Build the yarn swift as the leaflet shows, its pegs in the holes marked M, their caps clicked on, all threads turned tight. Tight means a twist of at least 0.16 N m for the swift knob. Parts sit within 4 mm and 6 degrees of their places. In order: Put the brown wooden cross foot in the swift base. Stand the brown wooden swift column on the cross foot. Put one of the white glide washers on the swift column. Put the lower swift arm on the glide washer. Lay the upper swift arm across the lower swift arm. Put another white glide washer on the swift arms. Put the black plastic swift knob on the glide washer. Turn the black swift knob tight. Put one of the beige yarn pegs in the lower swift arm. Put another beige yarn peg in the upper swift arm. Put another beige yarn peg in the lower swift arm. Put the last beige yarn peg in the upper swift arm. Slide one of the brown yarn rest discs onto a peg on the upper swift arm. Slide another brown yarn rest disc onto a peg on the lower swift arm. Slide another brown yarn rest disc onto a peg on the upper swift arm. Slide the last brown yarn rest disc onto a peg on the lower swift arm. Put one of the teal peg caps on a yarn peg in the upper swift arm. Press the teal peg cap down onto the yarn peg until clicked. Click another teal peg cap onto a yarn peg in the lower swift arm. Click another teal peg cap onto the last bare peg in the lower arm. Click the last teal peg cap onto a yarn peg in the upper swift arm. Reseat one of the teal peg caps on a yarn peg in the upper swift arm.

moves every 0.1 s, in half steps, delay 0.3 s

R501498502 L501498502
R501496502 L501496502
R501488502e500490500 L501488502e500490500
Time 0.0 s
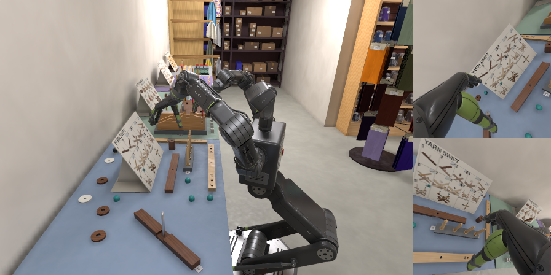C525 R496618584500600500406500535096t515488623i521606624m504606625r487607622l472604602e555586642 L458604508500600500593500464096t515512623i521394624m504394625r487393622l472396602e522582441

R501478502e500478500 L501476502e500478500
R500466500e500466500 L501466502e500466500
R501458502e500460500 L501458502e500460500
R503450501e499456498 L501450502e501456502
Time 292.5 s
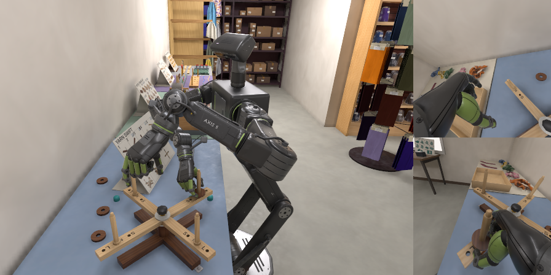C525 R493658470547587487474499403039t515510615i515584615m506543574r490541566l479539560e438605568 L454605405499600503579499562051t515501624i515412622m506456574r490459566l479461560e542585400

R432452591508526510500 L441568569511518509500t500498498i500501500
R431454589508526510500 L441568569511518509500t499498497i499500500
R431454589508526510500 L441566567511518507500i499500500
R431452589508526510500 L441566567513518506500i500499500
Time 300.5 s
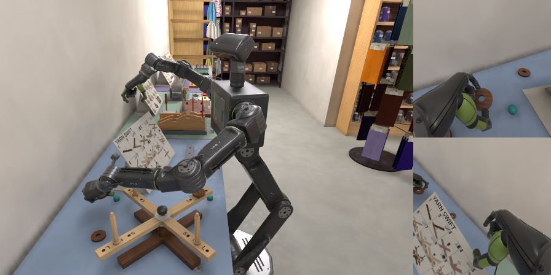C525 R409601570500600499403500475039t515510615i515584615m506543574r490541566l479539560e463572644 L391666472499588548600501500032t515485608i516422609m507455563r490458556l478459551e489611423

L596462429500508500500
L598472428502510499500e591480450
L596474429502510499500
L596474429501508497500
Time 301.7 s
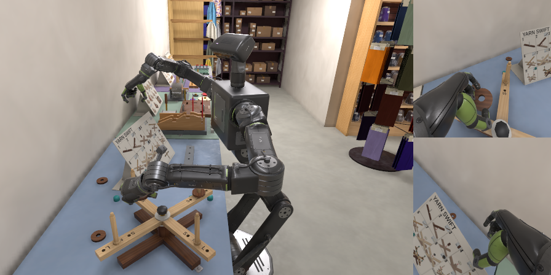C525 R409600570500600499403500475039t515510615i515584615m506543574r490541566l479539560e463572644 L449641429507587548599501485032t515485608i516422609m507455563r490458556l478459551e547594400

L594472430502508499500
L594472430500508500500
L589474433500508500500e542482513
L579476441500508500500
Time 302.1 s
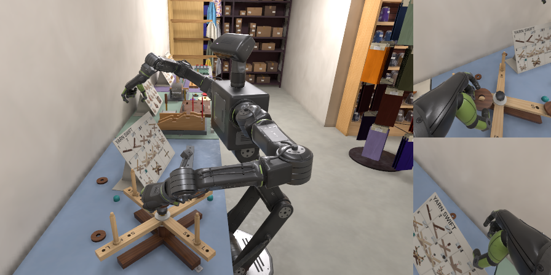C525 R409600570500600499403500475039t515510615i515584615m506543574r490541566l479539560e463572644 L469635414509587548598501480032t516485609i516422609m507455563r490457556l478459551e562586402

L561488456
L538508474
L518518490501502497500
L506512498
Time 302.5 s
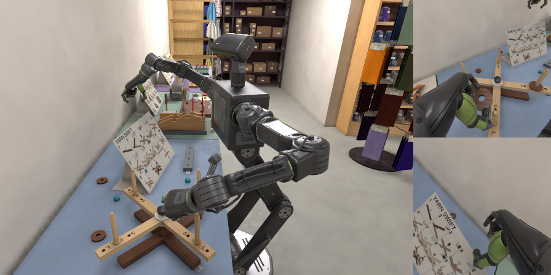C525 R409600569500600499403500475039t515510615i515584615m506543574r490541566l479539560e463572644 L487630400511588547597501475031t516485609i516421609m507455563r490457556l478459551e570582405

L501502502500502500500
hold
hold
hold
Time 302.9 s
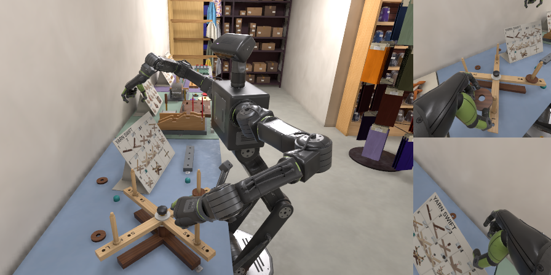C525 R409600569500600499403500475039t515510615i515584615m506543574r490541566l479539560e463572644 L491633398512587548597500474031t516485609i516421609m507455563r490457556l478459551e570582405

hold
L499498504
L500498506
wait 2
L506498517
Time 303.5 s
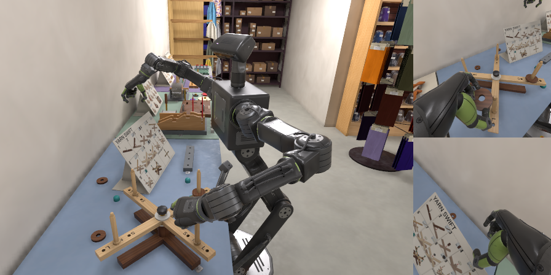C525 R409600569500600499403500475039t515510615i515584615m506543574r490541566l479539560e463572644 L491633398512587547596501473031t516485609i516421609m507455563r490457556l478459551e570582405

L509500533
L512500540
L511502538
L507510527
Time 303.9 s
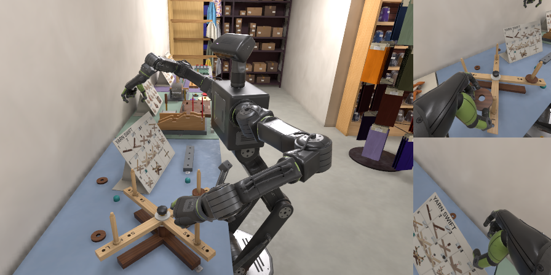C525 R409600569500600499403500475039t515510615i515584615m506543574r490541566l479539560e463572644 L491633400512587547596501473031t516485609i516421609m507455563r490457556l478459551e572581406

L505518513
L502518506
L501516502
L501516502
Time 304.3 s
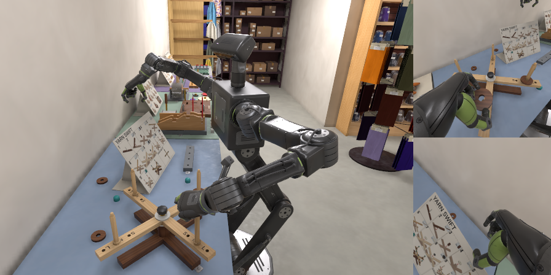C525 R409600570500600499403500475039t515510615i515584615m506543574r490541566l479539560e463572644 L493635407512587547596501473031t516485609i516421609m507455563r490457556l478459551e575580407

L503516501
L501516502
L501514502
L501508502498500501500
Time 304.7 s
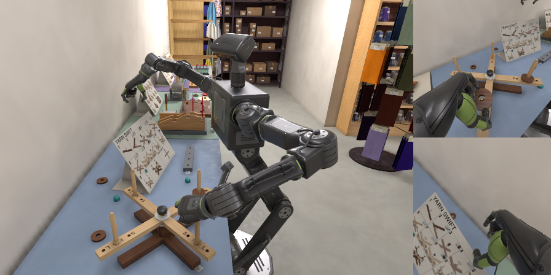C525 R409600569500600499403500475039t515510615i515584615m506543574r490541566l479539560e463572644 L493639407513587547596501473031t516485609i516421609m507455563r490457556l478459551e574580407

hold
hold
hold
L503514501
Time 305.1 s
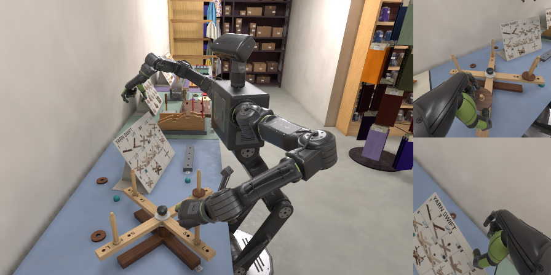C525 R409600569500600499403500475039t515510615i515584615m506543574r490541566l479539560e463572644 L493642407512587547596501473031t516485609i516421609m507455563r490457556l478459551e573580407

L503532501
L501542502
L501544502
L503548501
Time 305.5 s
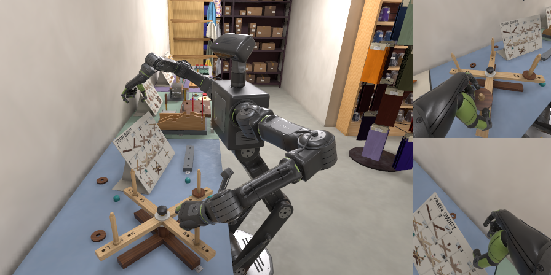C525 R409600570500600499403500475039t515510615i515584615m506543574r490541566l479539560e463572644 L493646407512588547596501473031t516485609i516421609m507455563r490457556l478459551e573581406

L503548501
L503546501
L501542502501498502500
L501534502
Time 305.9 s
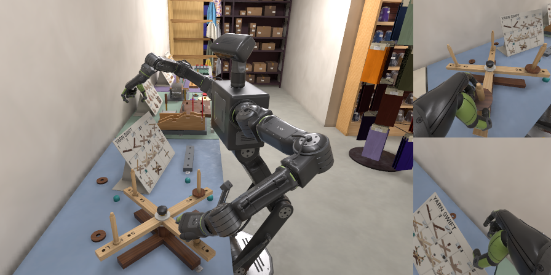C525 R409600569500600499403500475039t515510615i515584615m506543574r490541566l479539560e463572644 L493656407513587547596500473031t516485609i516421609m507455563r490457556l478459551e569583405

L503524501500500500500
L503512501
hold
hold
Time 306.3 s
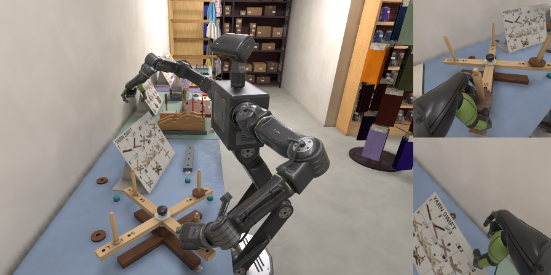C525 R409600569500600499403500475039t515510615i515584615m506543574r490541566l479539560e463572644 L493664406512587547597501474031t516485609i516421609m507455563r490457556l478459551e566585404

hold
Lt500498500i500502500
L501496502t501500500i500501500
Lt500502502i500498503
Lt499503505i500496506
hold
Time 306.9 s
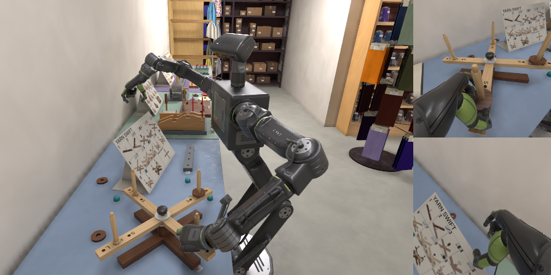C525 R409600570500600499403500475039t515510615i515584615m506543574r490541566l479539560e463572644 L493665406512587547596501474032t516485609i516421610m507455563r490457556l478459551e566585404

Lm500500502r500501501l500501501
L501492504t500502502i500499501m500501506r500501502
L503474501t500502502m500500506r500501505l500501504
L503450501m500500506r500501504l501501504
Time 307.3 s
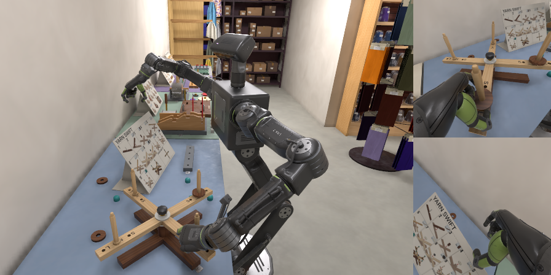C525 R409600569500600499403500475039t515510615i515584615m506543574r490541566l479539560e463572644 L493665406512587547596501474037t515488614i515417615m507455563r490457556l478459551e566585404

L503426501m500500505r500501507l501501506
L501408504m500501505
L501400502r500501505l500501504
L503400501r500500502l500500502
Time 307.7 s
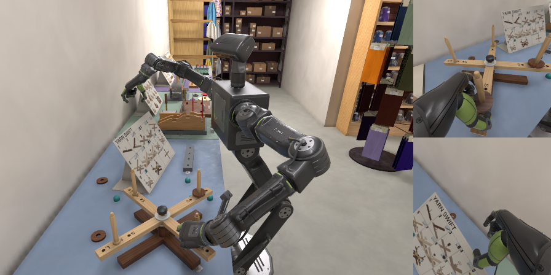C525 R409600569500600499403500475039t515510615i515584615m506543574r490541566l479539560e463572644 L493658406512587547597501474039t515490616i515416616m507456570r490459560l478460555e570583405

L503412501r500500501
L501426502
L501442502
L501458502e504508501
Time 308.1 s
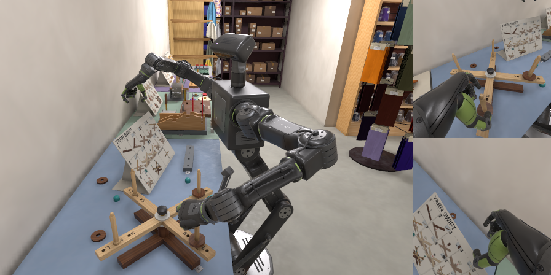C525 R409600570500600499403500475039t515510615i515584615m506543574r490541566l479539560e463572644 L493637406512587547597501474039t515490616i515416616m507457574r490460566l478461559e575579408

L503478501e502508499
L501492502
hold
hold
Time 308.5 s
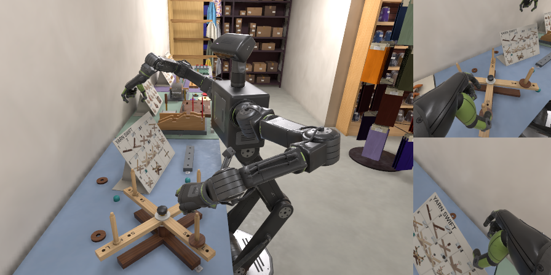C525 R409600570500600499403500475039t515510615i515584615m506543574r490541566l479539560e463572644 L493626406512587547597501474039t515490616i515416616m507457574r490460566l478461559e576580408

B500500499
B502503492
B507508480
B512514465
B516519452
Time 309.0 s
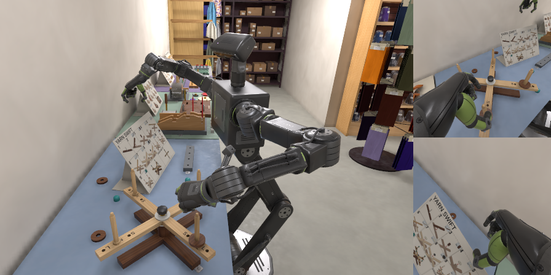C525 R409600570500600499403500475039t515510615i515584615m506543574r490541566l479539560e464572644 L493626406512587548596501474039t515490616i515416616m507457574r490460566l478461559e575580407

L496502495 B520523441
B523525433
B524527428
B524528426
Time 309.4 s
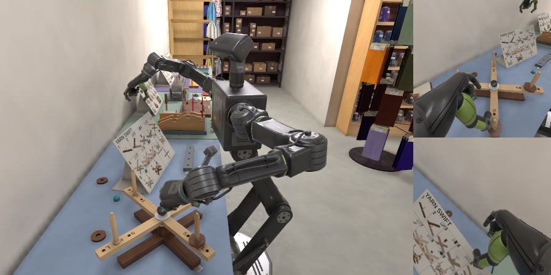C525 R411600577500600499401499487039t515510615i515584615m506543574r490541566l479539560e475572644 L475626405517587546593501463039t515490616i515416616m507457574r490460566l478461559e553579395

B524527428
B523525433
B520522442
B516518452
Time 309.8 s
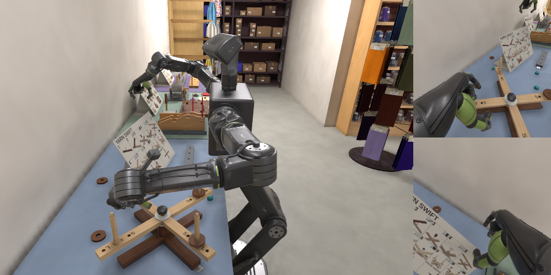C525 R414600589500600499400500508039t515510615i515584615m506543574r490541566l479539560e492572642 L440626408527587541583501444039t515490616i515416616m507457574r490460566l478461559e514580381

L505496502498500501500 B511513465
B506507479
hold
hold
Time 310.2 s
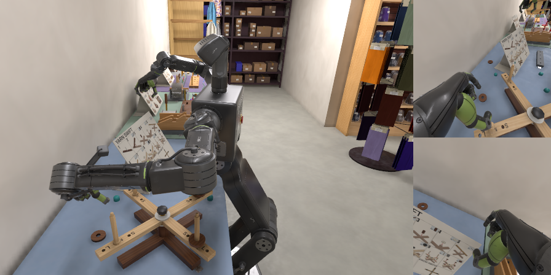C525 R419601598500600499403500524039t515510615i515584615m506543574r490541566l479539560e504572638 L414626415534587536572501431039t515490616i515416616m507457574r490460566l478461559e487579377

hold
hold
hold
R500498500 L488508502500488500500
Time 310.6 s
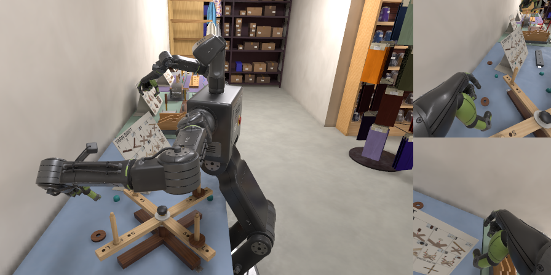C525 R421600600499600499404499527039t515510615i515584615m506543574r490541566l479539560e505572638 L412626417534587535570501429039t515490616i515416616m507457574r490460566l478461559e485579377

R503498501 L475514507500474500500
L465522508500462500500
L457530511500452500500
L451534511498446501500
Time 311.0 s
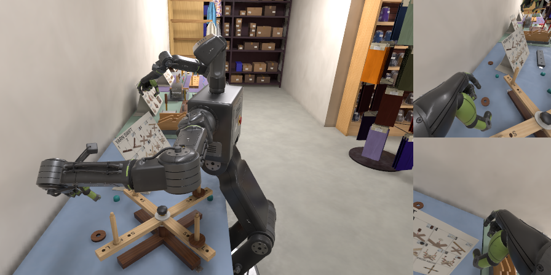C525 R420600600500600499404500527039t515510615i515584615m506543574r490541566l479539560e505572638 L410627417532587537575501434039t515490616i515416616m507457574r490460566l478461559e485579377

L449532511498446501500
L456534515498444501500
L465534516498446501500
L479528518498454501500
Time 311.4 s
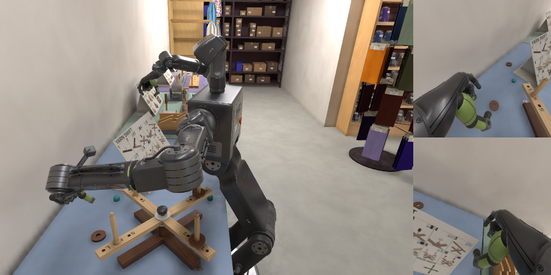C525 R420600600499600499404500527039t515510615i515584615m506543574r490541566l479539560e505572638 L399634419518587545593500464039t515490616i515416616m507457574r490460566l478461559e485578377

L491522518501462502500
L497518516501466502500
L501516515498470501500e482462510
L503514516500474500500e486476507
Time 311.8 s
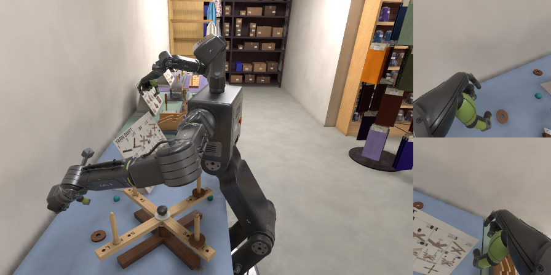C525 R420600600499600499404500527039t515510615i515584615m506543574r490541566l479539560e505572638 L391641422501588548600500499039t515490616i515416616m507457574r490460566l478461559e483573378

L506512517500478500500e492498503
L505510513500480500500e501518496
L504510511500478500500
L508516516500472500500
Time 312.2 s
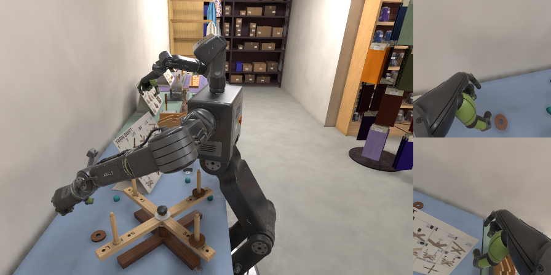C525 R420600600499600499404500527039t515510615i515584615m506543574r490541566l479539560e505572638 L391645426491588547598500519039t515490616i515416616m507457574r490460566l478461559e480568379

L515528526500458500500
L520532533498448501500
L520534533499446503500
L517548530501454502500
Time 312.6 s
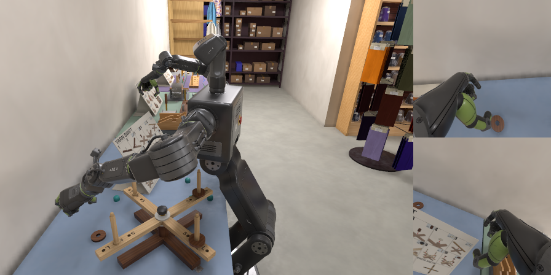C525 R420600600499600499404500527039t515510615i515584615m506543574r490541566l479539560e505572638 L392649429483588545593499537039t515490616i515416616m507457574r490460566l478461559e480576377

L515572525500468500500
L513588519500482500500
L508590510
L503578503
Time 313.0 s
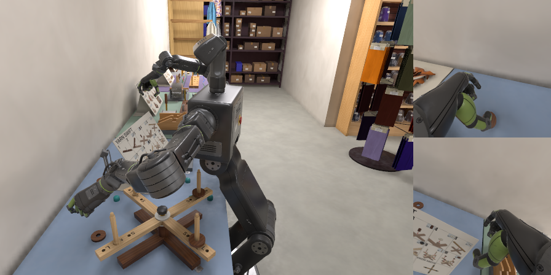C525 R421600600499600499404500527039t515510615i515584615m506543574r490541566l479539560e505572638 L395659436468588536574500567039t515490616i515416616m507457574r490460566l478461559e468588379

L502560499
L504536499
L504516501
hold
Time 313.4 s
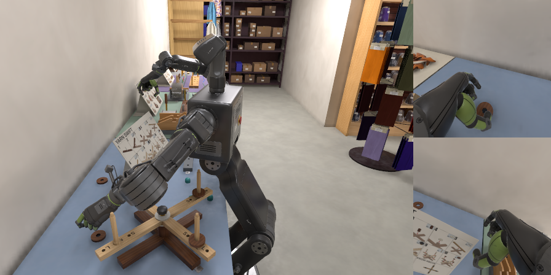C525 R420600600499600499404500527039t515510615i515584615m506543574r490541566l479539560e505572638 L396677437466588534571500571039t515490616i515416616m507457574r490460566l478461559e461597382

hold
hold
hold
hold
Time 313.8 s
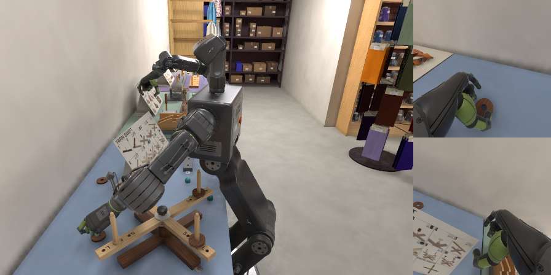C525 R420600600499600499404500527039t515510615i515584615m506543574r490541566l479539560e505572638 L396681437466588534571500571039t515490616i515416616m507457574r490460566l478461559e460598382

L499498498
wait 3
L507512502
L512528504
L511538502
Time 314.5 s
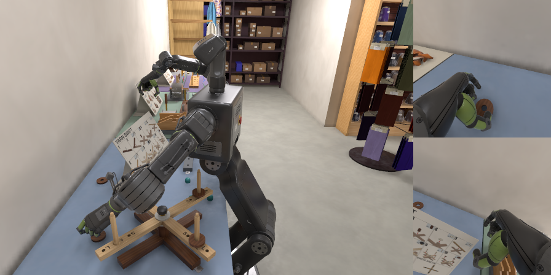C525 R420600600499600499404500527039t515510615i515584615m506543574r490541566l479539560e505572638 L396681437466588534571500571039t515490616i515416616m507457574r490460566l478461559e460598382

L504536501
L503530501
L503520501
hold
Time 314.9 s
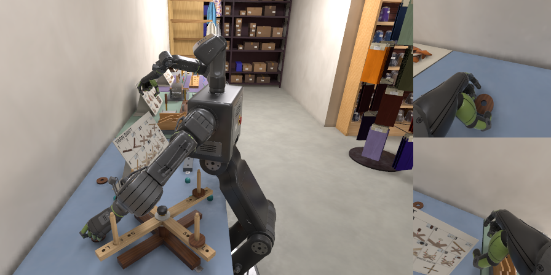C525 R420600600499600499404500527039t515510615i515584615m506543574r490541566l479539560e505572638 L397688437466588534571500571039t515490616i515416616m507457574r490460566l478461559e458602384

L503502501
hold
L502498499
L502498499
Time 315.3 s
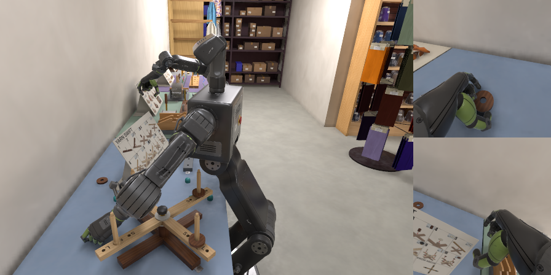C525 R420600600499600499404500527039t515510615i515584615m506543574r490541566l479539560e505572638 L398691438466588534571500571039t515490616i515416616m507457574r490460566l478461559e457604385

L503502501
L503508501
L503510501
L502510499
Lt499501500
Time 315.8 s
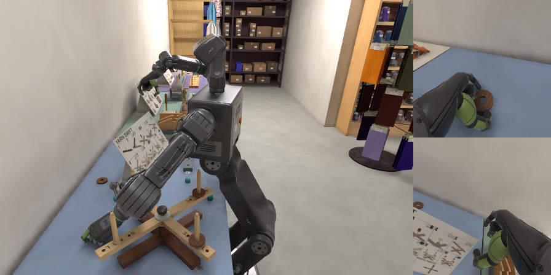C525 R420600600499600499404500527039t515510615i515584615m506543574r490541566l479539560e505572638 L398692438466588534571500571039t516490616i515416616m507457574r490460566l478461559e457605385

Lt498501500i499499501
hold
L503506501t497501500
hold
L503508501499500498500t497500501
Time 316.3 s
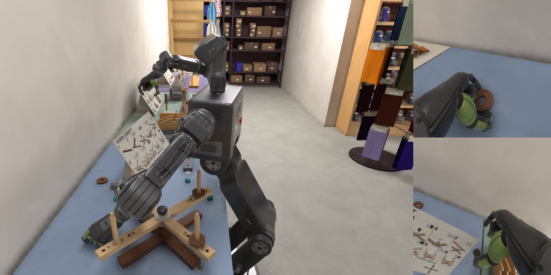C525 R421600600499600499404500527039t515510615i515584615m506543574r490541566l479539560e505572638 L398693438466587534571500570039t516491615i516417616m507457574r490460566l478461559e457605385

Li499498501
hold
Lt498497497i500504494
L502508499t499495493i500505493
L502506499t500495493i501505493
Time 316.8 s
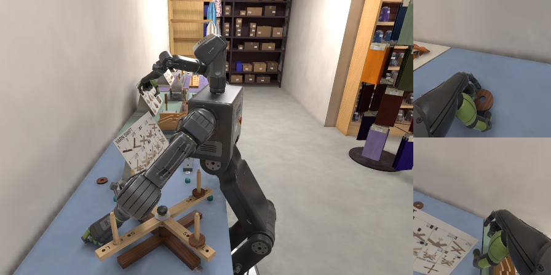C525 R421600600499600499404500527039t515510615i515584615m506543574r490541566l479539560e505572638 L398692438466588534571500571039t516490615i515416616m507457574r490460566l478461559e457605385

Lt500495494i501504496
Lt500500501i500501500
L503500501t499499503i500503501m500500499r500500499l501500499
L503504501t499497503i500505501m500500497r500500497l501500497
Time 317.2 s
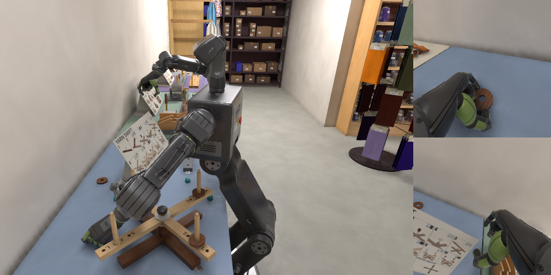C525 R420600600500600499404500527039t515510615i515584615m506543574r490541566l479539560e505572638 L398694438467588534571500571032t516485608i516421609m507457574r490460566l478461559e457606385

L502508499
Lt500496500i501504499m500500497r500500497
Li501504498m500500497r500500497l501500498
Lt499496500m500500497l501499498
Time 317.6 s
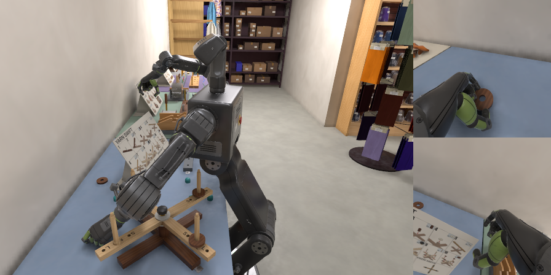C525 R421600600499600499404500527039t515510615i515584615m506543574r490541566l479539560e505572638 L398694438466588534571500571031t516486610i516422610m507457572r490460563l479461557e457606385

Lm500500497r500500497l500499498
Lm500500497r500500497l500500498
hold
Lm500500497r500499497l500499498
hold
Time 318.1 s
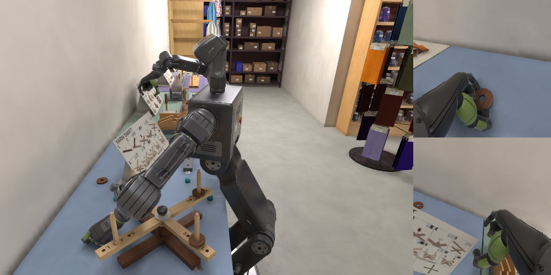C525 R421600600499600499404500527039t515510615i515584615m506543574r490541566l479539560e505572638 L398694438467588534571499570031t516485609i516422609m507456568r490460560l479460554e457606385

hold
Lm500499498r500499499l500499499e486498507
hold
Le482494508
Lr499499499e478492510
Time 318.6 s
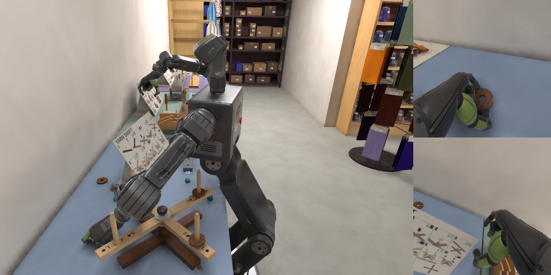C525 R421600600499600499404500527039t515510615i515584615m506543574r490541566l479539560e505572638 L398694438467588534571499570031t517485609i516422609m507456564r490459557l478459552e456605386

Lt498495500i500504499e478492510
Le482494508
hold
hold
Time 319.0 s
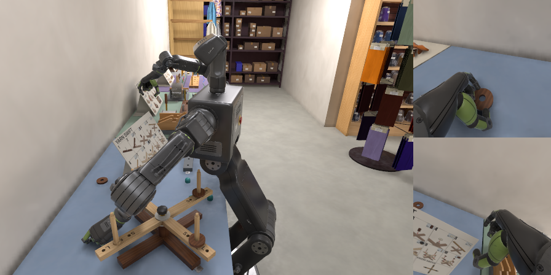C525 R421600600499600499404500527039t515510615i515584615m506543574r490541566l479539560e505572638 L398694438467588534571499570032t516485609i516422609m507455563r490458556l478458551e453603387

hold
L501500497
L501476497498500501500
L501446497
L502414499
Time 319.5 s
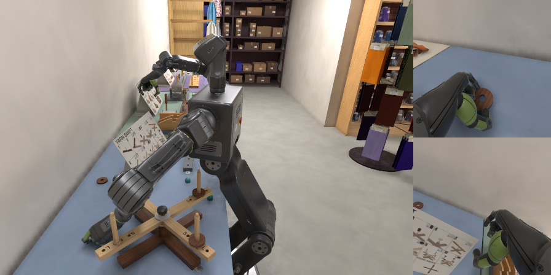C525 R421600600499600499404500527039t515510615i515584615m506543574r490541566l479539560e505572638 L398694438467588534571499570031t516485609i516422608m507455563r490458556l478458551e452602387

L504392499
L502382495
L504384488500504500500
L505400471500518500500t501495499r500499500e596462471
